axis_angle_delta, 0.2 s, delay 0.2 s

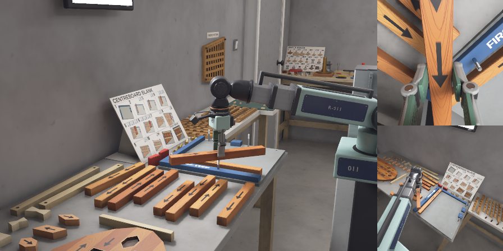R 279 -505 989, 0 0 -100, -72 -69 0, 29. Base. Camera 1554 -31 1440, -88 -41 -26, -42 91 0

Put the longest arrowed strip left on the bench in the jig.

position: -10.3 -3.9 -0.3; rotation: -0.01 0.01 -1.00 27.4; gripper: 1.9
base: 0.0 0.0 0.0
